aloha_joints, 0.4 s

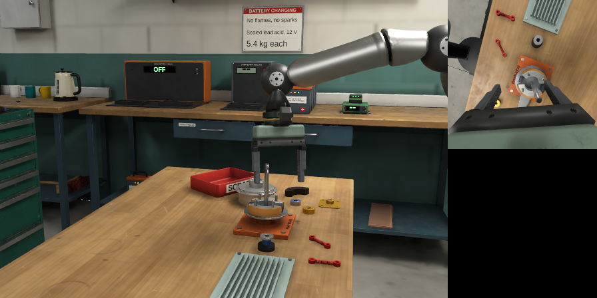R joints 7 25 15 83 3 75 71, 571 71 122, -7 16 -99, 91 42 0, 93. Torso joints 394. Camera 418 1104 406, 26 -94 -21, -96 -27 0
[0.121, 0.439, 0.263, 1.449, 0.055, 1.315, 1.248, 0.85, 0.394]

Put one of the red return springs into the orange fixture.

[0.158, 0.429, 0.420, 1.535, -0.067, 1.334, 0.708, 0.67, 0.395]
